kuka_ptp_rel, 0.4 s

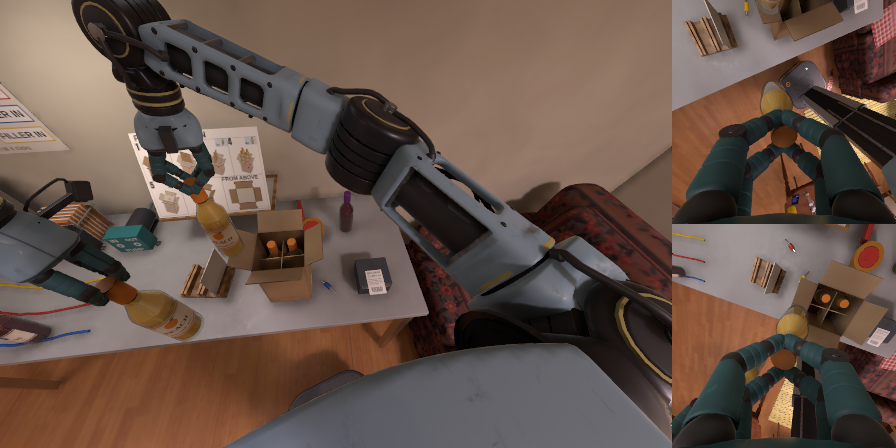R joints 97 -9 -68 46 -93 101 -34, 524 93 555, 0 18 -98, 2 -98 -18, 0, tips 19 -4 130, 19 5 131, -19 5 129, -19 -5 129. L joints 89 65 -67 120 -69 106 -70, 372 222 527, -11 -13 -99, -62 -76 17, 0, tips 19 3 130, 19 -6 132, -19 -5 130, -19 5 130. Torso joints 922. Base. Head -23 52. Camera 125 -30 835, 57 -24 -79, -39 -92 0

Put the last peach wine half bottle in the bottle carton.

R: PTP_REL {A1 0.01, A2 -0.04, A3 -0.01, A4 -0.14, A5 0.00, A6 -0.01, A7 -0.10}
L: PTP_REL {A1 0.00, A2 -0.07, A3 -0.02, A4 -0.08, A5 -0.03, A6 0.01, A7 -0.01}
SET_base({forward -24.8, left -46.7, turn_left -0.03})
